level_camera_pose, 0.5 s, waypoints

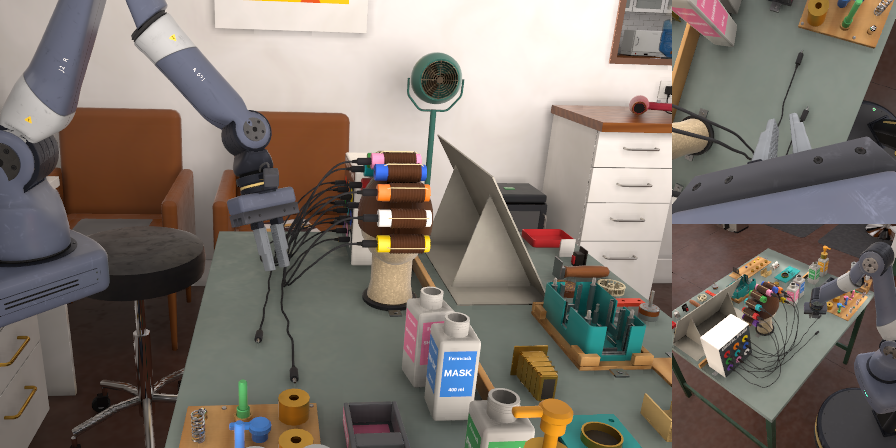R -88 407 983, 26 92 -30, -76 0 -65, 19. Base. Camera 545, 1 32 95, 100 -4 0
R478602496526592470424500435019 B500500500

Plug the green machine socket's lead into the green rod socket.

R471624491508592461402500480019
